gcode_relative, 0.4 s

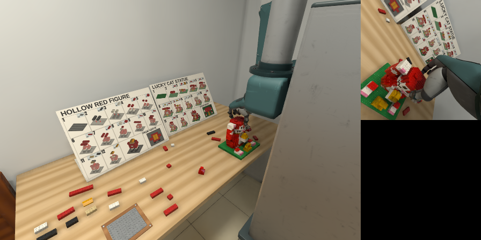R 245 385 146, 30 -3 -95, 7 100 -1, 35, tips 14 13 124, 14 81 125, 6 45 63. Base. Camera -429 40 533, 59 66 -47, 74 -68 -3

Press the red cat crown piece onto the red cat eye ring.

G91 G1 X0.0 Y0.3 Z11.9 A0.0 B0.0 C0.0 S20.4
M100 (thumb) -1.8 -17.2 5.5
M100 (index) -2.5 16.8 5.7
